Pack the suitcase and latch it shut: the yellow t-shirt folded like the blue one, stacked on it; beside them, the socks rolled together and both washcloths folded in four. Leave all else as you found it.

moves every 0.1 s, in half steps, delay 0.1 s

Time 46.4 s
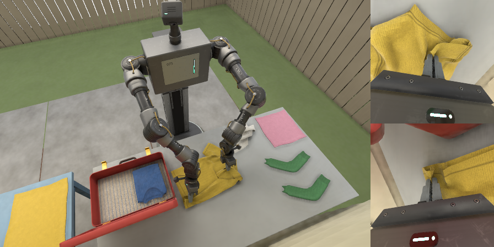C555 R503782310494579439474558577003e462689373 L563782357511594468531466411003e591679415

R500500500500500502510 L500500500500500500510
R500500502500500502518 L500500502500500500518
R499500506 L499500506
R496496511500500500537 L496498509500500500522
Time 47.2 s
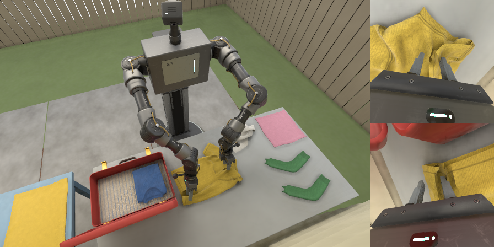C555 R500779318493582443472553580040e457683370 L561778363510596472532470410040e592676415

R479456557526496501500 L477456538511486508500e505464497
R479454557528496501500 L477456538513486508500e503468496
R478454555528496501500 L475458536513486507500
R476456554529498499500 L474462540513486507500
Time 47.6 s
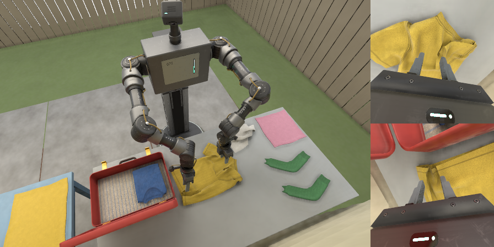C555 R497771328494590456470540587040e451676366 L557770369507598479541478411040e593671415

R478460555529498499500 L472464542513484508500
R477466557529498499500 L471468545513484508500
R478470555527498499500 L468472551513482507500
R478474555525498497500 L468476553511480504500
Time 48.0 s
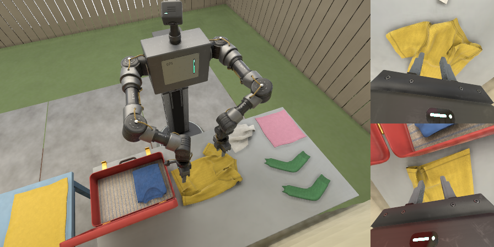C555 R491762340496597476468522592040e441668363 L550762380504599489553489416040e594667415

R477476557525498497500 L465476559511480504500e496486497
R478478555525498497500e466472496 L464478560509480504500e491480494
R480482551523498496500e474468497 L467482559509482504500e489470492
R483486546521500498500e476476498 L470488553509484506500e491478496
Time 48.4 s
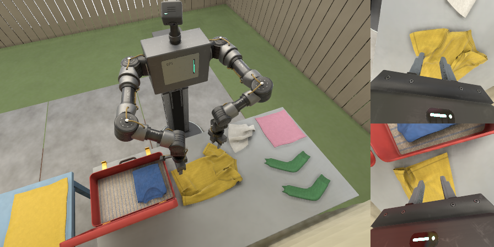C555 R487758350499599490468509594040e435665363 L544758390502600495563495423040e593665414

R486492534516500499500e482492497 L478492543507488503500e493494497
R492496523511500498500 L482494529506490503500e496502497
R496498511506500499500 L491498517
R497498506
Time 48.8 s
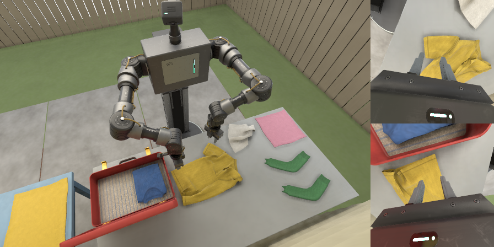C555 R485757356500600499468501595040e431662362 L539757398500600500570500428040e592663414

R500498500
hold
hold
L507500493500504500500
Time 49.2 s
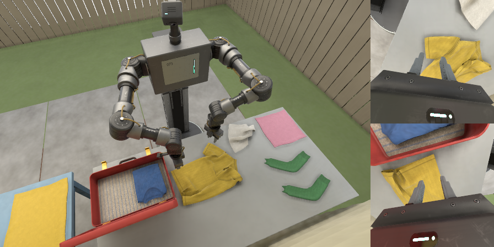C555 R485757356500600500468500595040e430662362 L539757398500600500570500428040e592663414

L515500485500508500505
L527502475500514500500
L536502468500520500506
L544504461500524500500
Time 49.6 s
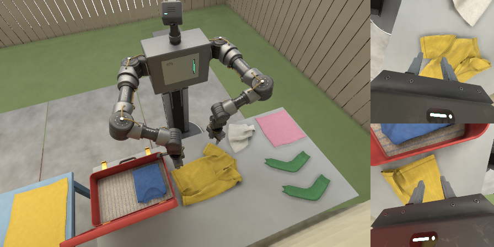C555 R485757356500600500468500595040e430662362 L544757393500600500563500422048e595662415

L549504458500526500505
L551508457500526500500
L551510457500528500504
L550512459500528500500
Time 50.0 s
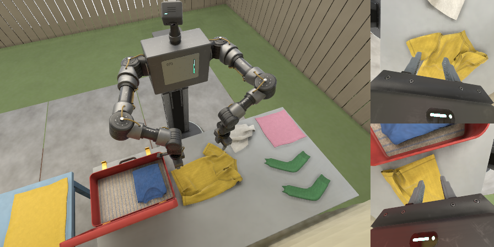C555 R485757356500600500468500595040e430662362 L554759385500600501547501412057e598662417

L548512460498528500504e506496503
L548512462498528500500e504494499
L545514464498528500504
L545516466500526500500
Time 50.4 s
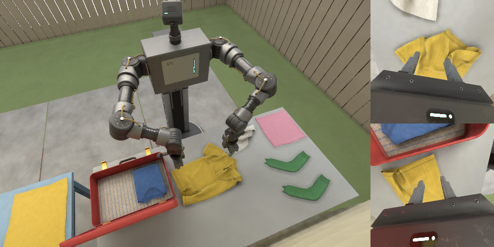C555 R485757356500600500468500595040e430662362 L564761377500600500528500404065e598661417

L545520466500524500503
L549524464500522500500
L551532467498520500503
L549538468498520500500
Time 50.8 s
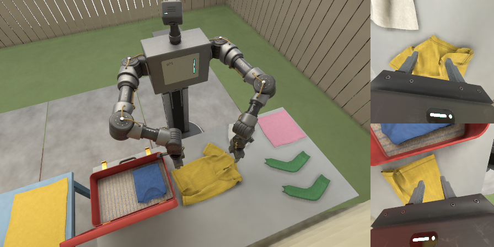C555 R485757356500600500468500595040e430662362 L573765371500600501515501401071e597663417

L544546472498518500500
L531548475500516498500
L518550481500514498500
L503550486
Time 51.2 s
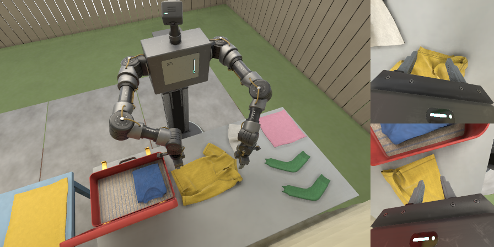C555 R485757356500600500468500595040e430662362 L581776365500600501501501400071e592671414

L496548491498502500503
L491538492
L493526495
L494514497
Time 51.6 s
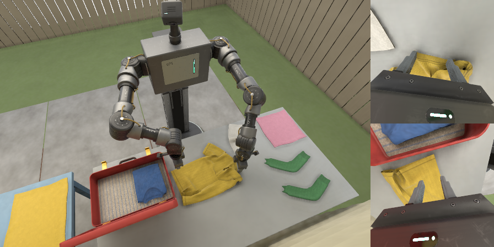C555 R485757356500600500468500595040e430662362 L579784363500600500500500400074e588678413

hold
L500500500
L500500502500500500497
hold
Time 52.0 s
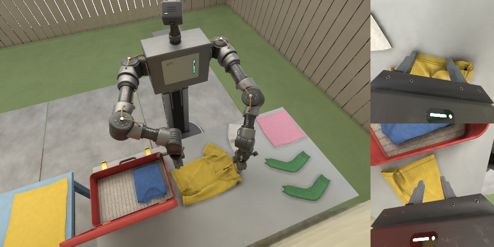C555 R485757356500600500468500595040e430662362 L579785363500600500500500400072e587679413

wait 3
L500500500
L500502500500500500503
hold
L500504500
hold
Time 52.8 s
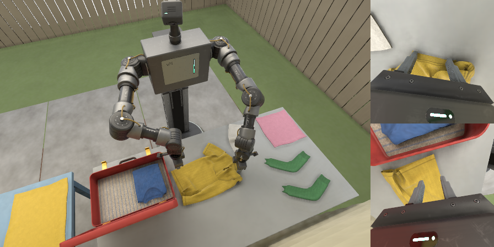C555 R485757356500600500468500595040e430662362 L579785363500600500500500400074e587679413

L500504502500500500497
hold
L500504500
L504504501500498500496
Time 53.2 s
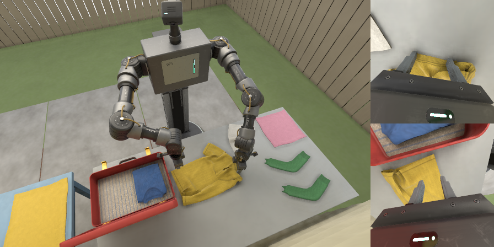C555 R485757356500600500468500595040e430662362 L579786363500600500500500400074e587680413

L512504502500492500509
L520502502500488500500
L524504502500486500500
L524502502500488500500
